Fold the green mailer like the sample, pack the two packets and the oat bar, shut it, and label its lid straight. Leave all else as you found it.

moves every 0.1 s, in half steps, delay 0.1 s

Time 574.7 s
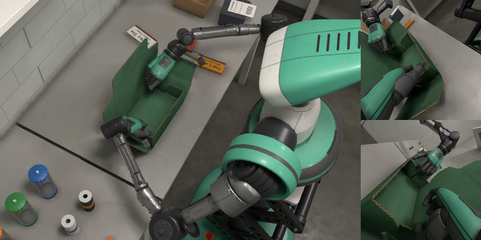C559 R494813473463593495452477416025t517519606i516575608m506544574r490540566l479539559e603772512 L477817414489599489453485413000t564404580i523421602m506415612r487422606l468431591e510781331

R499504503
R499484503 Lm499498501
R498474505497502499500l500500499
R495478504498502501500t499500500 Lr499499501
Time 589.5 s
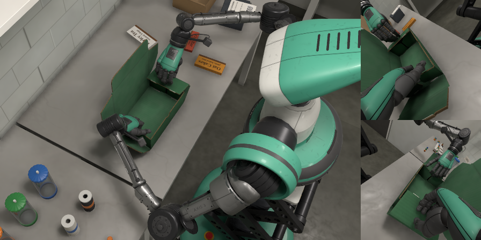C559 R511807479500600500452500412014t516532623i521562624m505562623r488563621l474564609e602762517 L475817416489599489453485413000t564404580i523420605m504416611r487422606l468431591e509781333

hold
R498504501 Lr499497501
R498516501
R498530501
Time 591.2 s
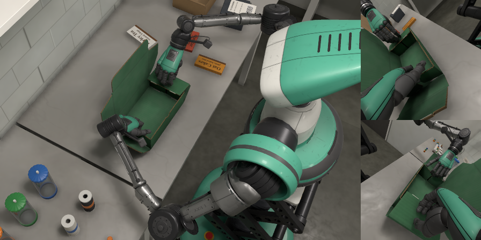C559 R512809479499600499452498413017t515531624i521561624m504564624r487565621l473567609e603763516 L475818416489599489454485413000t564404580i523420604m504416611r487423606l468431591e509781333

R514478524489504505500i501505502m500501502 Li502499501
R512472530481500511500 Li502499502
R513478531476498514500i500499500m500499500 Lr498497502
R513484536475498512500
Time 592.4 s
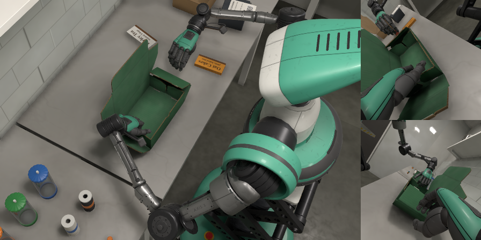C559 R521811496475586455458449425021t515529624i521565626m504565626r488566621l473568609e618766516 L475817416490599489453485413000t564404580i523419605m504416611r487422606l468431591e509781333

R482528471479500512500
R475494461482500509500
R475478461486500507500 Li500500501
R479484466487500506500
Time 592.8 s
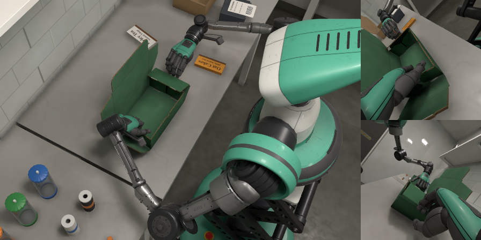C559 R517815489469576443463436433021t515529624i521565626m504564625r488566621l473568609e615774512 L475817416489599489453485413000t564404580i523420605m504416611r487421606l468431591e509781333

R481490469487500506500e492510493
R481492469491500504500
R478494468495500503500 Lr499499501
R480500468500500500500i500501500
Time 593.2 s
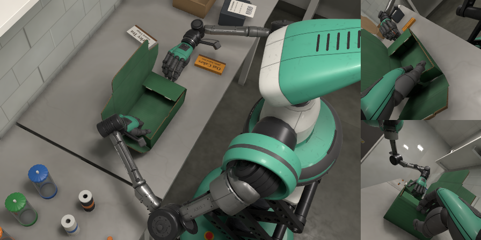C559 R514812483466571438465430438020t515529624i521564625m504564625r488566621l473568609e613777510 L475818416489599489453485413000t564404580i523420605m504416611r487421606l468431591e509781333

R482510471504500498500i500502500
R484518477511500495500 Li502499501
R482522473523500487500i500505502
R484524472532500480500i500505502m499503501
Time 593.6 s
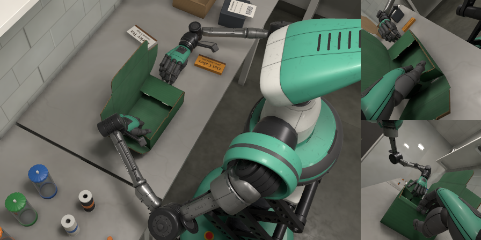C559 R511812479467573441464432436019t515529624i521563624m504563625r488566621l473568609e612777510 L476818416489599489453485413000t564404580i523420605m504416611r486422606l468431591e509781333

R484528472538500477500
R485536474540500476500t500499500m499502500
R489542477542500477500m500501500e476474514 Li500500501
R490556478540500476500t500498500i500501501r500501500l500501500e473480509
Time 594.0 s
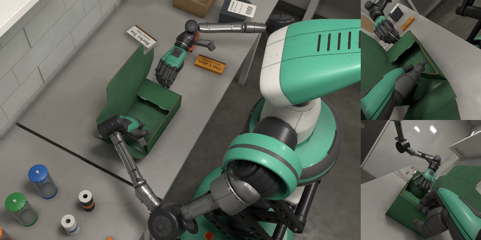C559 R509811476478590462456456422022t515528624i521566624m503565625r488566621l473568609e609770514 L476819415489599487453484413000t564404580i524419606m504416611r486421607l468431591e509781333

R490568480536500478500m501502500 Li499501500
R490504503499500498500i500504503m501505501r500502500l500502500 L489506501499500498500r501500499
R492506506i500506504 Lr501501499
R490508503495500503500i501507503m500507502 Li500502500
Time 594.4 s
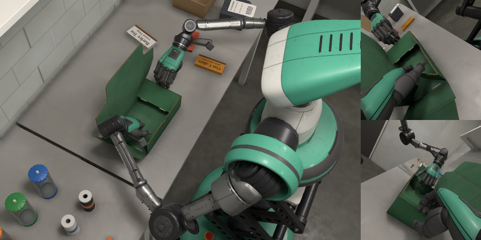C559 R508810476481592465455461420024t515527624i521565625m504566624r488567621l473569609e607768515 L476819415490599488453485413000t564404580i523419605m504416611r487420606l468431591e509781333

Ri501506502m500502501 L500502500498500501500i500501500
Li500500499r500501500
Rm499500501
Rm500499500
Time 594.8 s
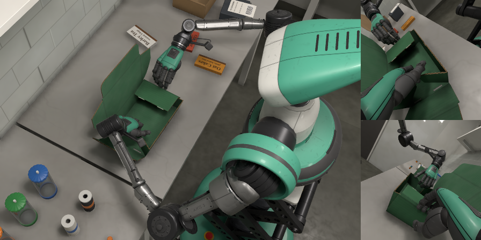C559 R507811475481592466455461420027t515527624i521568627m504569626r488568621l473570609e607769515 L475819415490599487453484413000t564404580i523420605m504416611r487422605l468431591e509781333

Ri500503500 Li500499500
L499502498r500500501
hold
R500506500498500501500i500501500m500499500r500499500
R497502499489500505500i500501499
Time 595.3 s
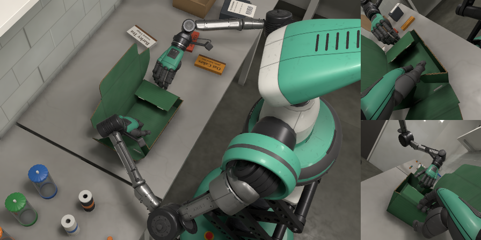C559 R507811475481592466455461419027t515527624i521569626m504568626r488568621l473570609e607769515 L475819415490599487453484413000t564404580i523419605m504416611r487422606l468431591e509781333

R495500498478500510500
R489500490470500517500i501501500
R486504480468500517500
R485506474485500510500
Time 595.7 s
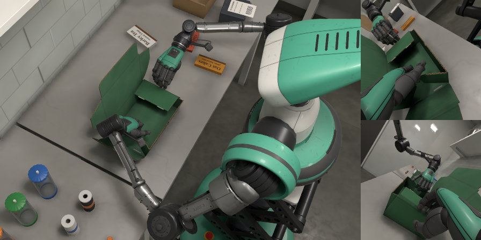C559 R506811474475586455458448425025t515527624i521567625m504567625r488567621l473570609e608773513 L475819415490599487453484413000t564404580i523419605m504416611r487422606l468431591e509781333

R485506474502500499500i499500500
R488508479519500489500i499498500e480480510
R493516486530500483500
R497522495532500483500m499501500
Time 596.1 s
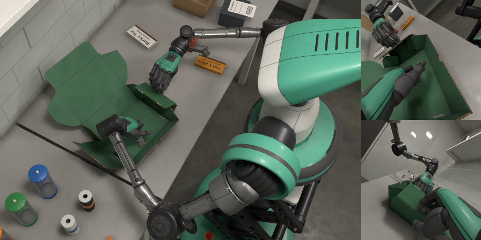C559 R503812469474584453459446426025t515527624i521568626m504566625r488567621l473570609e605775511 L475819415490599487453484413000t564404580i523419605m504416611r487422606l468431591e509781333

R499524498524500486500
R500518500514500491500
Rm500501501
Ri500500499
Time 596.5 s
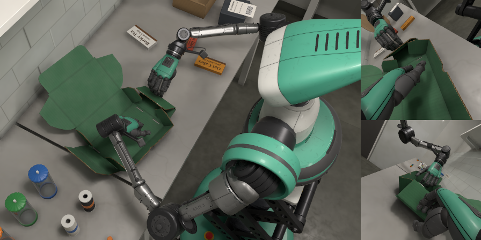C559 R503816469482593468455463419025t515527624i521566626m504566625r488567621l473570609e602771513 L475819415490599487453484413000t564404580i523419605m504416611r487422606l468431591e509781333

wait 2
Ri500501500
hold
R504500498
R505500497m500502500
hold
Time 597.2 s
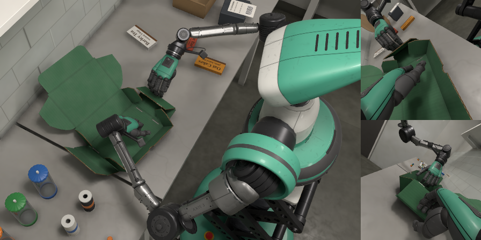C559 R503816469482593468455463419025t515527624i521567625m504566625r488567621l473570609e602771513 L475819415490599487453484413000t564404580i523419605m504416611r487422606l468431591e509781333

hold
Rm501501501
R500496500 L500486500501500502500
R501488502 L498446501504502505500
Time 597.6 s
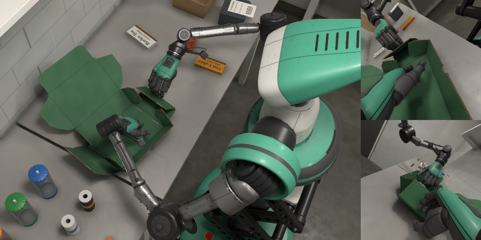C559 R504816469482593468455463419026t515527624i521567625m504567625r488567621l473570609e603771513 L475819415490599487453484413000t564404580i523419605m504416611r487422606l468431591e509781333

R504478503 L493410503508502507500
R504472503m500499499 L480398501512504506500
R503462501m499499499 L465414497514504498500
R496438497 L436438491520506486500
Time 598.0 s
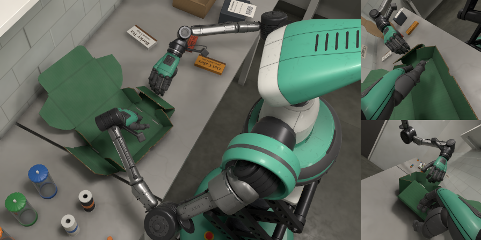C559 R504812469482593468455463419025t515527624i521567625m505567625r488567621l473570609e603769514 L472803416486599493452487413000t564404580i523419605m504416611r487422606l468431591e505777333

R489418487502500499500 L414458488526508476500
R475420472507504497500e471466509 L401468483529508473500
R468438456512506492500 L404470484527508474500
R460458446514508489500 L413474486524508477500
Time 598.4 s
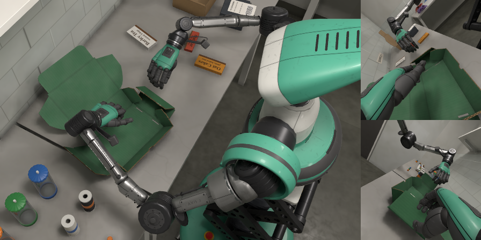C559 R502799467483594470454465418025t515527624i521567625m504567625r488567621l473570609e601765515 L458795414500600509448507415000t564404580i523419605m504416611r487422606l468431591e501773339

R459474442518510487500 L423480488522506481500
R454482438521512488500 L442484490515504486500
R447480428524514486500 L469490495507502492500
R441478420525514483500
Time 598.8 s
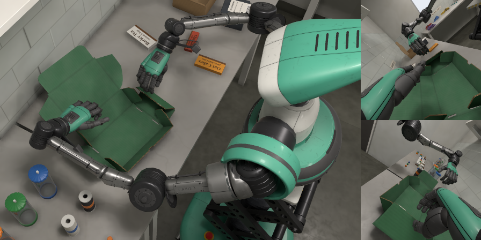C559 R494793456489598482446479418025t515527624i521567625m504567625r488567621l473570609e588760513 L444791413515596524447528420000t564404580i523419605m504416611r487422606l468431591e495762351

R437476415525516483500e389454445
R448482430523514487500
R472490460
R492496488504502498500
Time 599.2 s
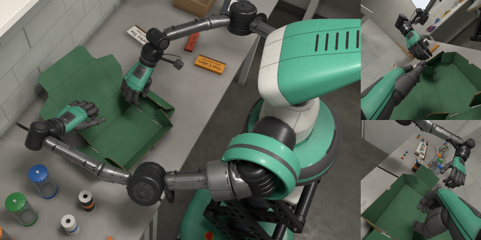C559 R483789441500600500437500422025t515527624i521567625m504567625r488567621l473570609e568752504 L442790412516596524447529420000t564404580i523419605m504416611r487422606l468431591e494760353

hold
hold
hold
hold
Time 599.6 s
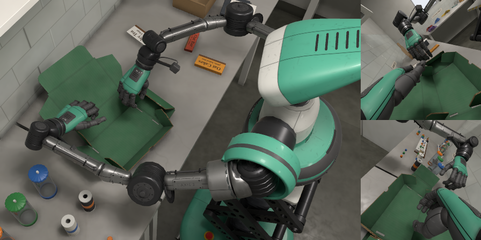C559 R482788440501600501436501423025t515527624i521567625m504567625r488567621l473570609e566751502 L443790413516596524447528420000t564404580i523419605m504416611r487422606l468431591e494760353

L502500499
hold
L503498501
hold
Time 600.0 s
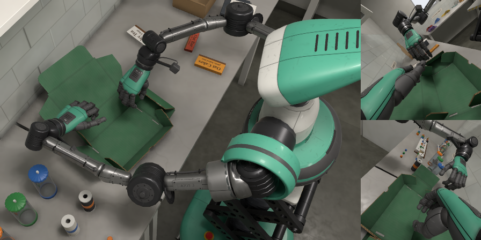C559 R482788440501600501436501423025t515527624i521567625m504567625r488567621l473570609e566752502 L443790412516596524447529420000t564404580i523419605m504416611r487422606l468431591e494760352

hold
hold
Lt502502501i500500502
Lt511517511i499495510m500508497r500503499
Lt509548530i496486518m500524488r500514494l501508497
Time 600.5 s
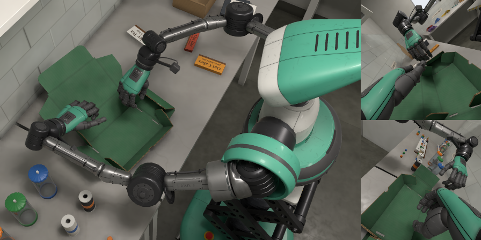C559 R482788440501600501436501423025t515527624i521567625m504567625r488567621l473570609e566752502 L443790412516596524447529420000t566406581i523419606m504417611r487422606l468431591e494760352

Lt484576541i494479515m501534475r502530479l505520489
Lt446583532i494483507m502529470r503532466l508526480
Lm502515478r503521470l505521474
Lt463533500i498498500m501505489r501507484l506509483
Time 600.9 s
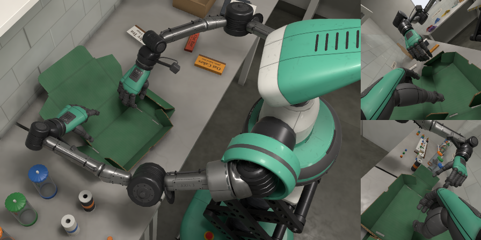C559 R482788440501600501436501423025t515527624i521567625m504567625r488567621l473570609e566752502 L443790412516596524447529420050t540490626i516395624m506453582r489456578l472456576e494760352

Lt484515497m500502495r500501494l505501492
Lt493508498r500501496l503500496
hold
Rt500496501i500506502m500496498 Lr500501499
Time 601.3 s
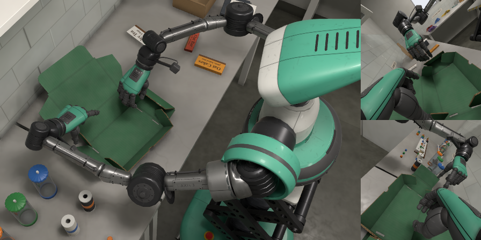C559 R482788440501600501436501423025t515527624i521567625m504567625r488567621l473570609e566752502 L443790412516596524447529420071t515512623i515395624m506456574r490459567l478461561e494760352

Rt499484502i498518503m501484486r501488493l501494499
Rt500471501i496529501m502477468r501477476l504481489
Rt500468498i495530497m502482457r502475457l507469468
Rt500476497i496520496m501494467r500487456l505476459
